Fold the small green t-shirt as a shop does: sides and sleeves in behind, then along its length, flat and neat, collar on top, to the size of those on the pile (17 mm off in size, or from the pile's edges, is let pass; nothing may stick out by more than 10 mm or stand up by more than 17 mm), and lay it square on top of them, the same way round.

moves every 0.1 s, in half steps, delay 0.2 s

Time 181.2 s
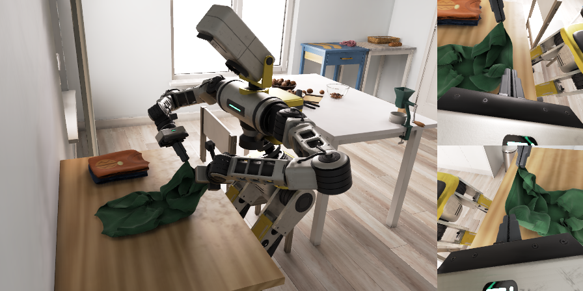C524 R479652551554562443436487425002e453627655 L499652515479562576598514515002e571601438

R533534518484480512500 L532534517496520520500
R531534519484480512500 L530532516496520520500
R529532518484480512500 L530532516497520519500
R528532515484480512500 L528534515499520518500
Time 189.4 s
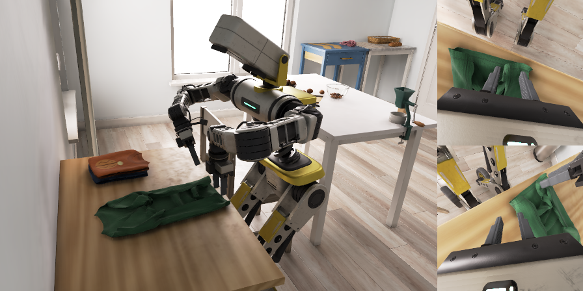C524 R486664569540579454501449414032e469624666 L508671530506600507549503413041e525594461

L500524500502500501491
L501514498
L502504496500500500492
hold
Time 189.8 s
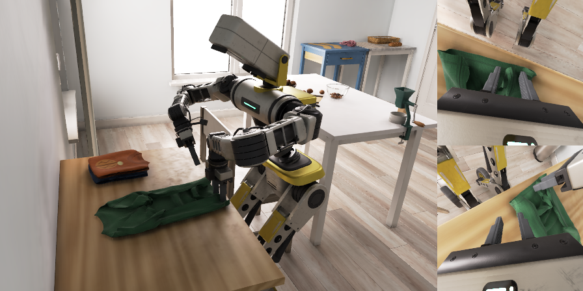C524 R486664569540579454501449414032e469624666 L508676530506600508549504413032e525597461

L501498498500500500490
L501498498500500500490
L501500498500500500495
L501500498
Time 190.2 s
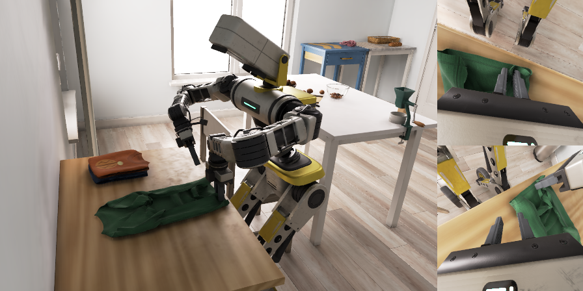C524 R486664569540579454501449414032e469624666 L508676530506600508549504413014e525597461

L504500497
hold
L500500500
L497500501500500500495
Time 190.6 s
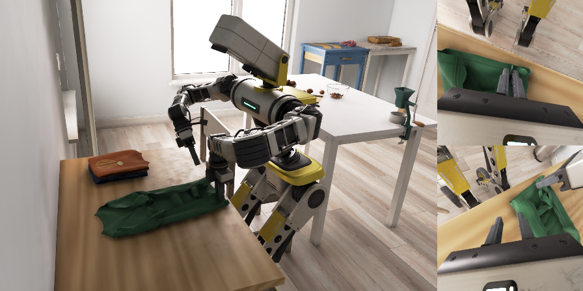C524 R486664569540579454501449414032e469624666 L509676529506600508549504413007e526597460

L500500500
hold
hold
hold
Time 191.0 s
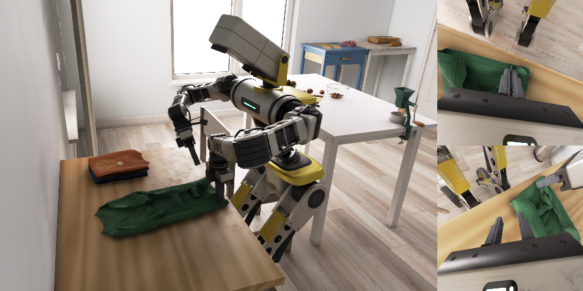C524 R486664569540579454501449414032e469624666 L509676529506600508549504413003e526597460

hold
R506500494504496505500 L502496496502500501500
R509500487509492509500 L504492493505498503500
R510500481511488513500 L507488490511498506500e537492472
R511500479513488514503e469528440 L510484485516500509500e555490466
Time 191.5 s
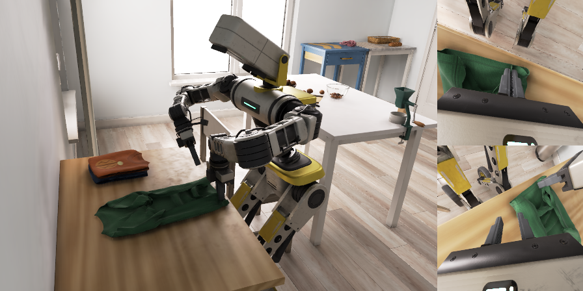C524 R487663567539582457505452412032e467626662 L509675529505599509549506413003e528597459

R514500478515486515500 L513480480519498510500
R517500477516484517500 L516478479520498513500
R515504476516484517500 L518478480521498511500
R515502476517484518500 L516476479519498510500
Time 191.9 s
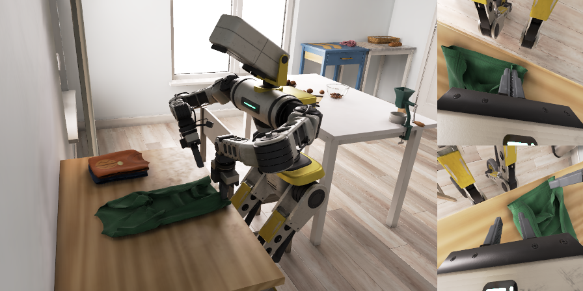C524 R491664562533590471520463409035e459632647 L512671525497597523549521416003e543596450

R514502478519482519500 L513478480518498509500
R514502478518482521503 L512482482516498509500
R513504480518482521500e478484409 L509486487512498507500
R510504481519482519500e477468415 L506490492509500505500
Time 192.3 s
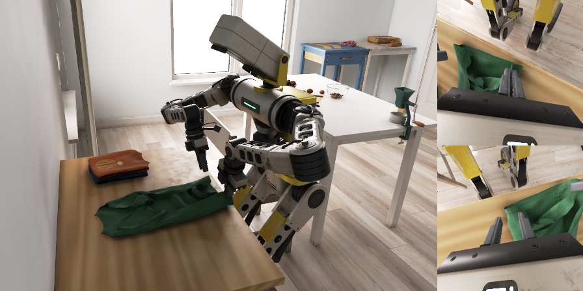C524 R494664557522597487536480409038e454634627 L515666520489593536548536420003e563597445

R509506484515486515500e488470430
R509508487509490512500e494478447
R508518489506494506500e496484469
R507528488e501498485
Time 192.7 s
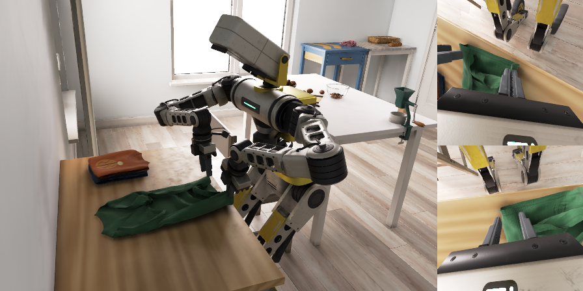C524 R496666554510600500547495412038e451628611 L516665519487591539547541422003e568597445

R506534489
R505534491
R504532493
R503528495
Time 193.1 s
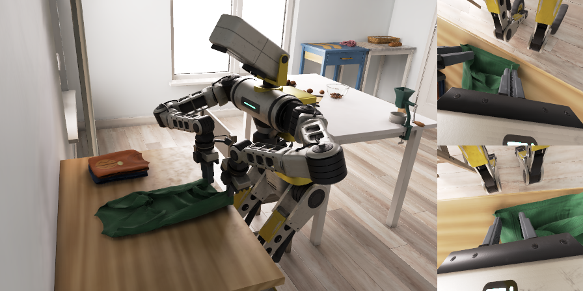C524 R497673551509600502548497413038e451629609 L516665519487591539547540422003e568597445

R501516498
hold
R500500500
hold
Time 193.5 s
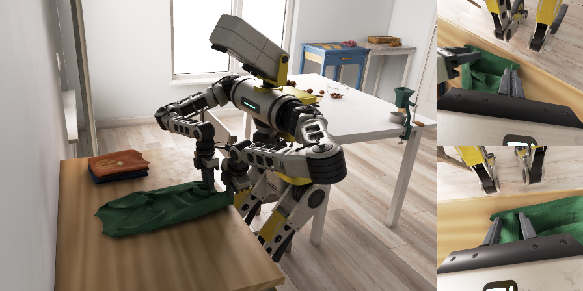C524 R497676551510600501548497412038e452631609 L516665519487591539547540422003e568597445

R500500500500500500492
R499500502
R498500504500500500490
R498500504500500500490
R498498504500500500494
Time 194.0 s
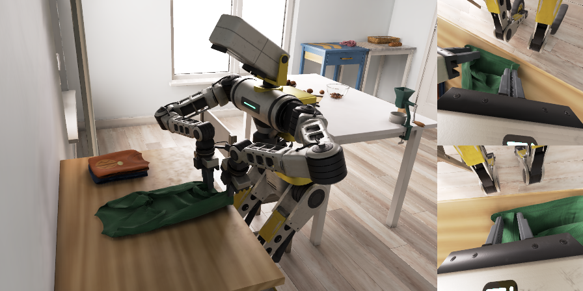C524 R497676551510600501548497412020e452631610 L516665519487591539547540422003e568597445

hold
R499500502500500500494
R498500504
R498500504500500500503
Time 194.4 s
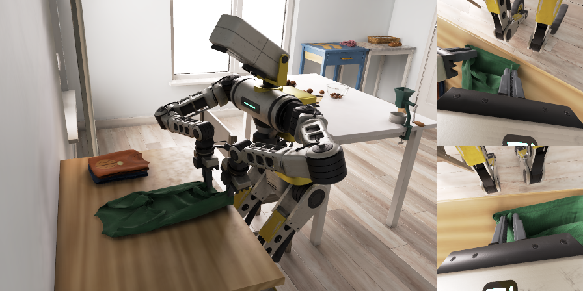C524 R497676552510600501548497413006e452631610 L516665519487591539547540422003e568597445

hold
hold
R500500500500500500495
hold
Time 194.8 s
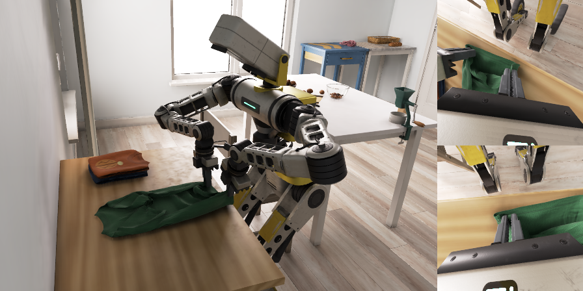C524 R497676552510600501548497413008e452631611 L516665519487591539547540422003e568597445

hold
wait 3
R499496502498500499500 L501500498502500501500
R499486506495500497500 L504500497504500500500
R497478510492500494500 L506500497504502500500
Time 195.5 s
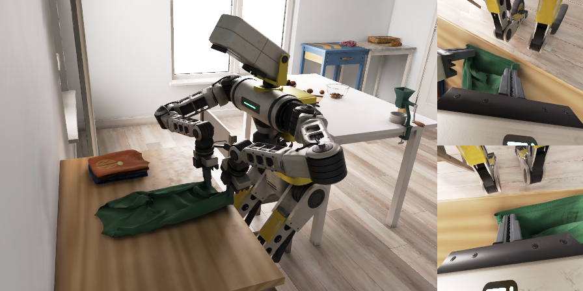C524 R497676552510600501548496413003e452631611 L516665519487591540547541422003e569597445

R498474512490498490500 L505498496504502500500
R497472514488498489500 L506498494507502499500
R496472516488498489500 L508500493509504500500
R497476519486498488500 L511500492509504500500
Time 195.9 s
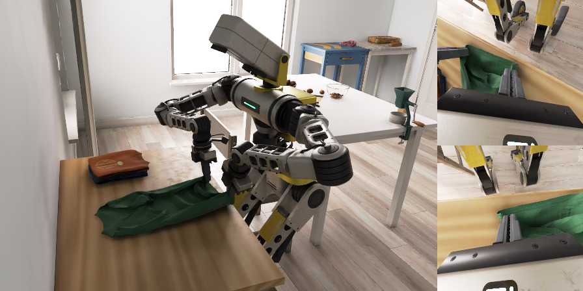C524 R496670555516598493548486414003e451629620 L517665518488589544546544423003e573598444

R495480522484498487500 L511500492509502500500
R494486524485498485500 L510500490509504500500
R493494526485498485500 L511502488510504498500
R492498528484498483500 L513502489510504498500
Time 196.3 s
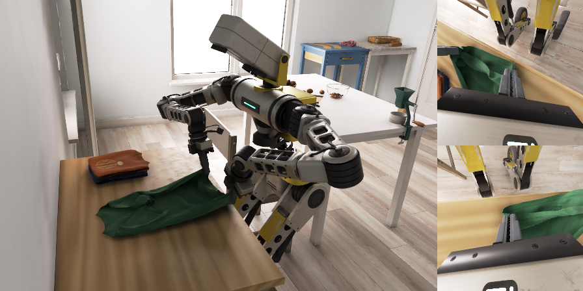C524 R495666560526595483548472417003e452627634 L519665516489586550544550425003e580599445

R491500529484496480500 L513504489510506498500
R491502529484496480500 L514506487510506498500
R491504529484498483500 L514506487510506498500
R491506529486498483500 L514506487512506499500
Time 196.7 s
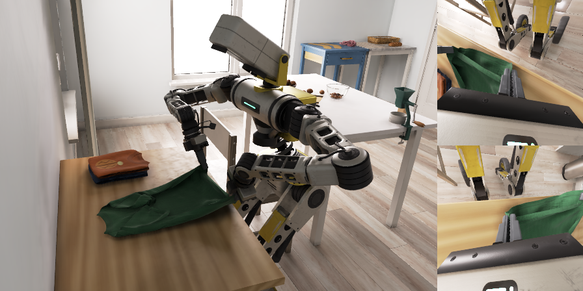C524 R493666566540587472544455422003e458624652 L522666514492582557542555428003e586600446

R491508529485498485500 L514508487510504498500
R490508527487498486500 L511508488507504499500
R492508523491496488500 L510506490507504499500
R495506518493498492500 L508504493
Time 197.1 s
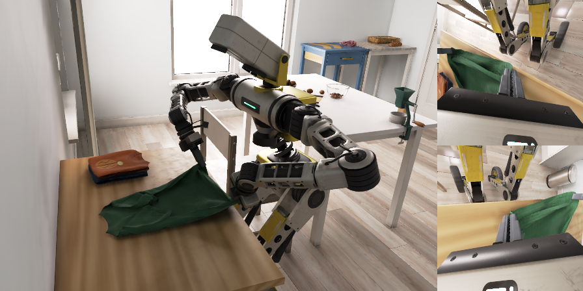C524 R491667572550579463539442429003e465620664 L525667511495577563539560430003e590601447

R498504508497500496500 L505502496
L501500498500500500500
hold
hold
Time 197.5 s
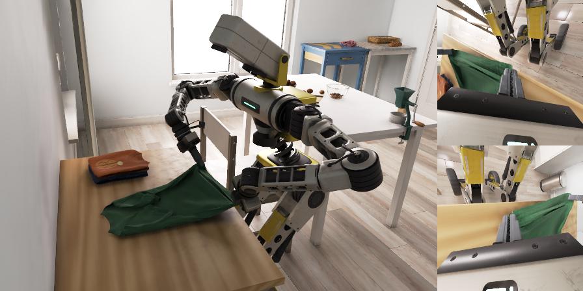C524 R490668574553576462538438431003e467619667 L526668510495576565539561431003e591602447

hold
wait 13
R499506502 L499508497
R496516503 L499518497
R496526503 L500526496
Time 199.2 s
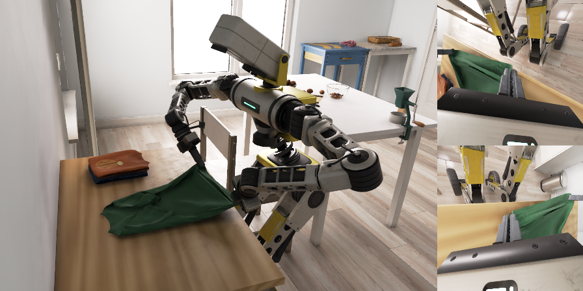C524 R491668574553576462538439431003e467619667 L526668510495576565539561431003e590602447

R495530502 L500530496
R495526502 L500526496
R496518503 L499520497
R499508502 L499508497
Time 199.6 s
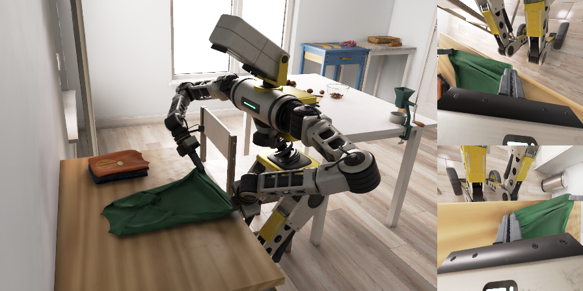C524 R490674574553576462538438431003e468621666 L526674509495576565539562431003e588603446

R500500500500500500510 L500500500500500500510
R500496500500500500507 L500494500500500500507
R497494501500500500515 L501494498500500500507
R497494505 L504494493
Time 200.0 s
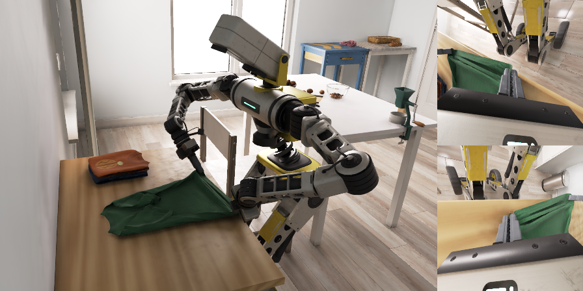C524 R490675575553576462538438431003e468621666 L526675509495576565539562431013e588603446

R493494512500500500519 L507496488500500500511
R490494519 L510494481
R487490525 L513490475
R488480523 L512480477
